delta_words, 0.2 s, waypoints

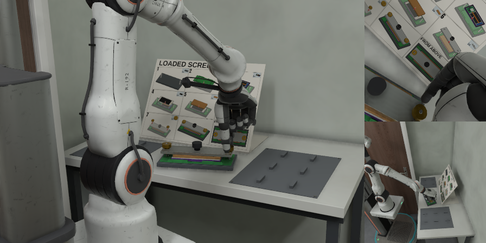R 123 450 1334, 0 100 1, 28 -1 96, 21, tips 21 37 177, 22 96 178, 9 62 105, -14 57 94, -30 56 84. Base. Camera 519, -1 27 96, 100 3 0

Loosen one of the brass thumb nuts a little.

R left 1 down 2 cw 8 open 1t500500500i500500500m500500500r500500500l500500500
